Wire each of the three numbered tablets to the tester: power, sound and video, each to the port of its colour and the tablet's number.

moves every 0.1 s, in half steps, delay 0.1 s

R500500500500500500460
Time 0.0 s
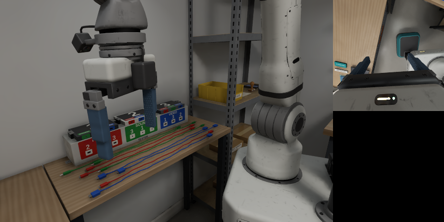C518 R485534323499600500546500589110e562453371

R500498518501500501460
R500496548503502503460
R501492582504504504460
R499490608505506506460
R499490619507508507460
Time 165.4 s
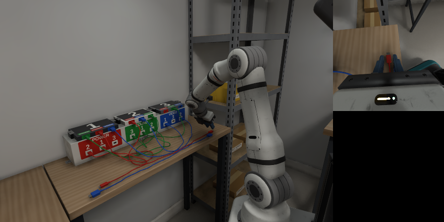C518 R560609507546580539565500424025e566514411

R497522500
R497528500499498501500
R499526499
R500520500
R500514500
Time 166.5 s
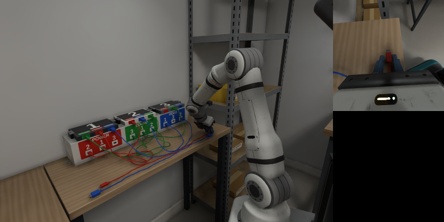C518 R560616507544580540566500425025e564515415

hold
hold
hold
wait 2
R491472490
R477440477499498499500
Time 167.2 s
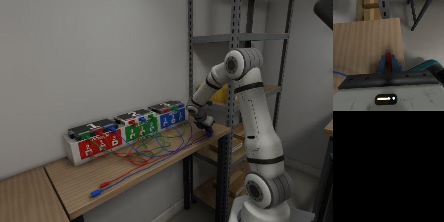C518 R560616507544580539566500425015e564515414

R465410467500492500500
R456398462500484500500
R447394459500476500500
R437400457500470500500
R421420450499466501500
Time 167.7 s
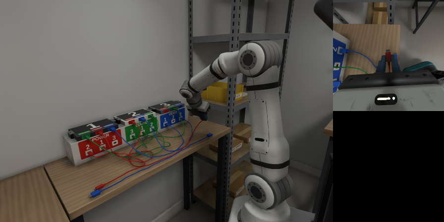C518 R548590497538580546577500436015e569510398

R404442443499462501500
R394470441500460500500
R386490441500458500500
R380500440500456500500
R380502440499454501500
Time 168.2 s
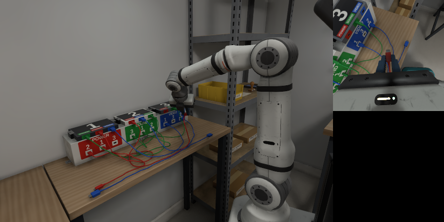C518 R520579481520580557595500468015e574508386

R382502439499454501500
R382502439499452501500
R379504439499452501500
R379504439499454501500
R378504437500454500500
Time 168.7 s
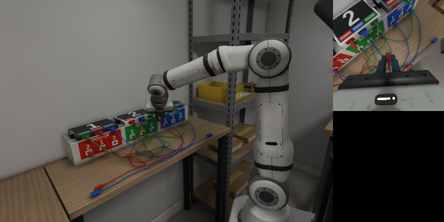C518 R488579464494580559599499511015e571508386

R379504439500454500500
R377506440500458503500
R379512445500460503500
R383536462499462501500
R392562484499464501500
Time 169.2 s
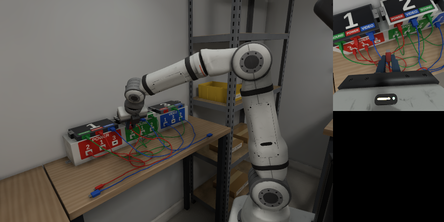C518 R455581448471580553587499549015e559510388

R413588513500470500500
R437600532500476500500
R458590537
R475566533500496503500
R498538528
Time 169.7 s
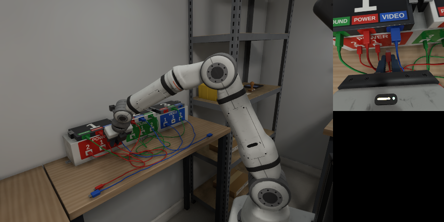C518 R437603453461580545576499565015e540517396

R517516528
R523506525
R520502520
R513500512
hold
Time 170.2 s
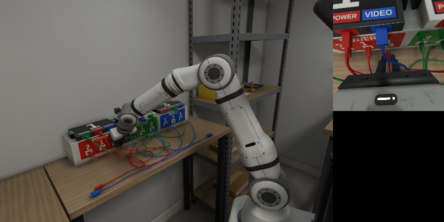C518 R441606459461580545575500566015e539518399

hold
hold
R499500501
R494500505501500501500
R492500509
R492500509503500503500
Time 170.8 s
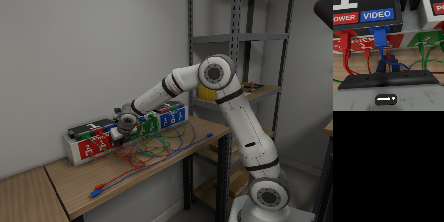C518 R440606460460579546575500566015e539518399

R492500509
R494500508
R494500508
R495500507
R494500508
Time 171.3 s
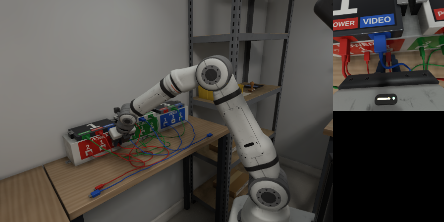C518 R438607462459579547575500566015e538519400

R491500511
R489502512
R488502516
R486502518
R486502518
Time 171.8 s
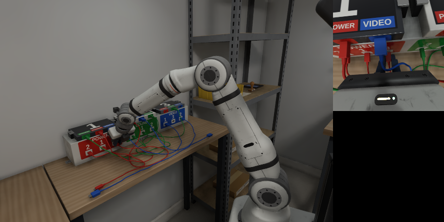C518 R438606463460579546575500566015e536520401

R499502501500500500500
R501502499501500501500
hold
hold
hold
